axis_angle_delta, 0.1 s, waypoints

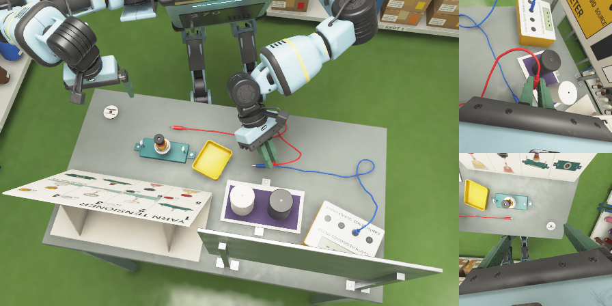R 437 -327 249, 0 0 -100, 0 -100 0, 110. L 631 53 133, 62 25 -74, 56 -81 19, 10. Camera 978 -78 1080, -38 3 -92, 15 99 -3

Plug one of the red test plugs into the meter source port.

right position: 0.0 0.0 0.1
left position: 6.7 6.3 0.0; rotation: 0.64 -0.60 -0.48 17.5; gripper: 0.0
